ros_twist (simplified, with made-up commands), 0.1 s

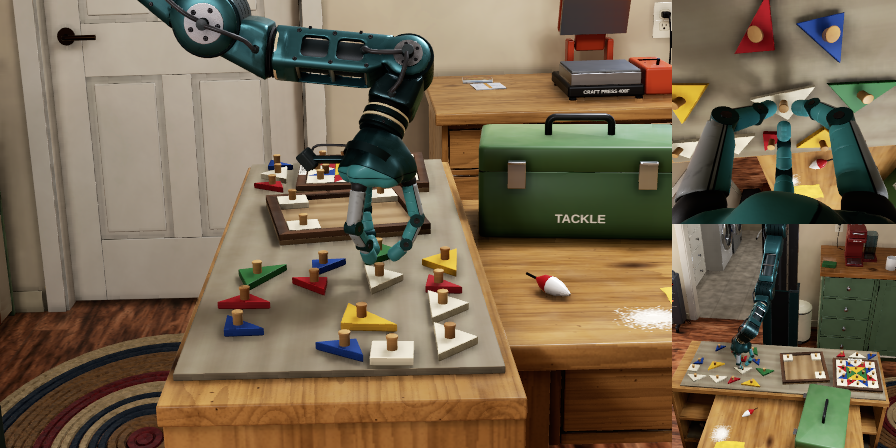R 541 -120 955, 0 -1 -100, 61 79 -1, 22, tips 0 -19 152, 17 10 152, -17 10 152. Base. Camera 524 -1511 1407, -3 96 -29, 100 2 -3

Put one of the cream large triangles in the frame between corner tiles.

twist: {linear: {x: -0.002, y: -0.004, z: -0.047}, angular: {x: 0.00, y: 0.00, z: 0.00}}
gripper: {position: 0.015}
thumb: {thumb_x: 0.000, thumb_y: 0.020, thumb_z: 0.000}
index: {index_x: -0.020, index_y: -0.010, index_z: 0.000}
middle: {middle_x: 0.020, middle_y: -0.010, middle_z: 0.000}
cmd_vel: {linear: {x: 0.000, y: 0.000}, angular: {z: 0.00}}
